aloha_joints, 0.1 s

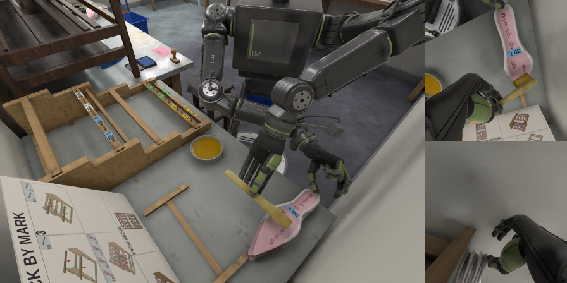R joints 62 -8 -93 77 -19 -46 12, 531 251 853, 96 6 -28, -3 99 10, 39, tips 13 20 124, 23 74 125, 6 75 125, -10 40 66, -21 39 60. L joints 118 15 -127 80 -78 45 49, 649 55 955, 88 -25 -40, 39 -6 92, 3, tips 14 -39 124, 21 -58 127, 5 -57 124, -12 -56 120, -28 -65 110. Torso joints 335. Base. Camera 901 40 1387, -63 -21 -75, -31 95 -1
[2.052, 0.254, -2.221, 1.398, -1.357, 0.782, 0.847, 0.04, 0.014, -0.039, 0.124, 0.021, -0.058, 0.127, 0.005, -0.057, 0.124, -0.012, -0.056, 0.120, -0.028, -0.065, 0.110, 1.083, -0.137, -1.616, 1.343, -0.330, -0.795, 0.209, 0.41, 0.013, 0.020, 0.124, 0.023, 0.074, 0.125, 0.006, 0.075, 0.125, -0.010, 0.040, 0.066, -0.021, 0.039, 0.060, 0.335, 0.000, 0.000, 0.000]

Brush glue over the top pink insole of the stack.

[2.052, 0.254, -2.221, 1.398, -1.357, 0.782, 0.847, 0.00, 0.015, -0.051, 0.120, 0.021, -0.051, 0.125, 0.005, -0.054, 0.123, -0.012, -0.054, 0.119, -0.028, -0.065, 0.110, 1.082, -0.136, -1.616, 1.341, -0.332, -0.793, 0.211, 0.43, 0.016, 0.018, 0.125, 0.023, 0.075, 0.125, 0.006, 0.075, 0.125, -0.010, 0.040, 0.066, -0.021, 0.039, 0.060, 0.335, 0.000, 0.000, 0.000]
